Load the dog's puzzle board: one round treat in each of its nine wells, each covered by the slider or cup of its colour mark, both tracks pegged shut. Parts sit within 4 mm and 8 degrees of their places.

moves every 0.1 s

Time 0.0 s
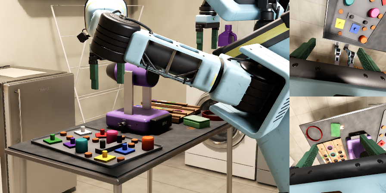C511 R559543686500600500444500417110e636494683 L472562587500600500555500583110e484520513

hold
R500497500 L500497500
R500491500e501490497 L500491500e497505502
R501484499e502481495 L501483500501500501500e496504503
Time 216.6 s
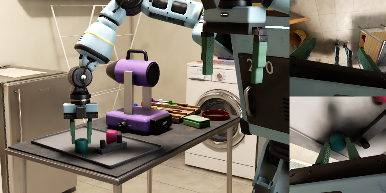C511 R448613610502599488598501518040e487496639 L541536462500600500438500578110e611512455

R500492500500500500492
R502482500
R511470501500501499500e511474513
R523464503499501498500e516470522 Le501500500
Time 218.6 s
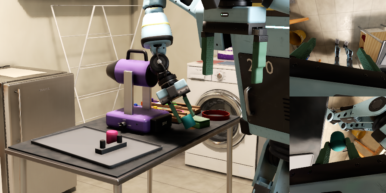C511 R539600641544584467588453497039e512480680 L541536462500600500438500578110e611511455

R535501541504505498500
R531501545506505499500
R524500550507505502500
R517499554508505503500
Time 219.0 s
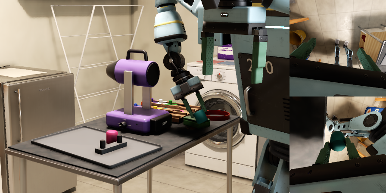C511 R551600661540587471588455485039e521477686 L541536462500600500438500578110e611511455

R509497555509505505500
R502496555510506506500
R494496556510506507500e531486507
R488496556510506507500e529489507
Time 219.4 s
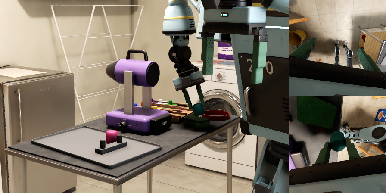C511 R550598685529594480590466472039e534471690 L541536462500600500438500578110e611512455

R484495555509505508500
R481496554509505508500
R478497552509505508500
R475498551509505508500
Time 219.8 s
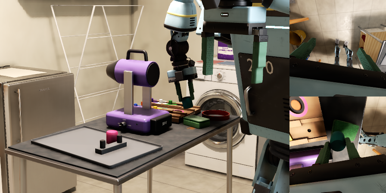C511 R541596708516598490590481461039e543469693 L541536462500600500438500578110e611512455

R473499550508505508500
R473501550508505507500
R472502550507504506500e504515512
R472503548506504506500
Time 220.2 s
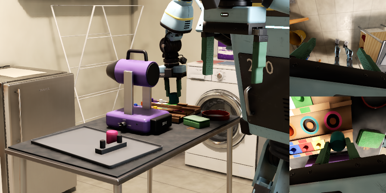C511 R528597729506600500589495454039e546474698 L541536462500600500438500578110e611511455

R472505545505504505500
R473506543504503503500
R479505532503502502500
R486504521502502501500
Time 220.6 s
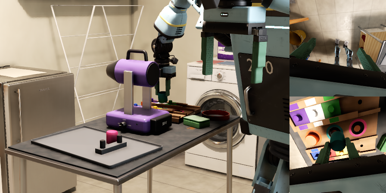C511 R518599745501600504587501450039e544483702 L541535462500600500438500578110e611511455

R494502510
hold
hold
hold
